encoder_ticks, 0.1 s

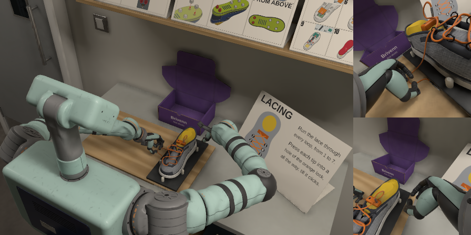R joints 66 46 -71 83 80 -43 77, 582 -85 150, -9 54 -84, 99 2 -10, 3, tips 15 28 91, 15 51 92, 5 36 62. L joints 49 42 -67 85 53 -43 71, 530 106 25, -5 -31 -95, -98 17 0, 3, tips 14 -28 91, 15 -52 91, 5 -36 62. Torso joints 357. Base. Camera -366 -492 1150, 66 37 -65, 49 -87 0
2799,2575,1245,2987,2955,1556,2927,3,15,28,91,15,51,92,5,36,62,2609,2523,1286,3011,2655,1554,2858,3,14,-28,91,15,-52,91,5,-36,62,357,0,0,2048

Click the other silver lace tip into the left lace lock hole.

2800,2575,1245,2988,2954,1555,2929,3,15,28,91,15,51,92,5,36,62,2615,2509,1269,2985,2657,1583,2831,3,13,-28,91,15,-51,91,5,-36,62,357,0,0,2048
